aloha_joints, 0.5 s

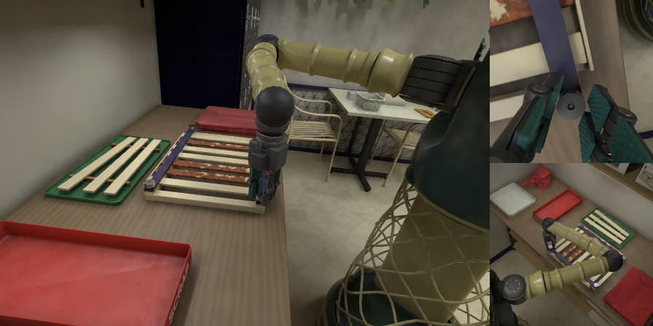R joints 101 79 72 129 87 83 -141, 538 -387 65, 0 0 -100, -19 98 0, 28. Torso joints 637. Base. Camera 971 -38 457, -62 -61 -49, -73 68 8
[1.760, 1.379, 1.253, 2.249, 1.514, 1.448, -2.467, 0.25, 0.637, 0.000, 0.000, 0.000]

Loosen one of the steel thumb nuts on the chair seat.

[1.778, 1.376, 1.230, 2.248, 1.514, 1.445, -1.823, 0.32, 0.637, 0.000, 0.000, 0.000]
